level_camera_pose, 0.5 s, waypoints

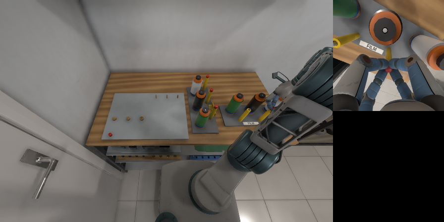R 553 545 406, 0 100 0, 95 0 -31, 11, tips 0 -13 156, 13 0 156, 0 17 156, -16 0 156. Base. Head 2 55. Camera 686, 0 82 57, 100 0 0
R638636352500600500595500469011t500500500i500500500m500500500r500500500 B500500500 E500500

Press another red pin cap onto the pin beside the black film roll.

R638635352500600500594500467015t500496500i504500500m500503500r497500500
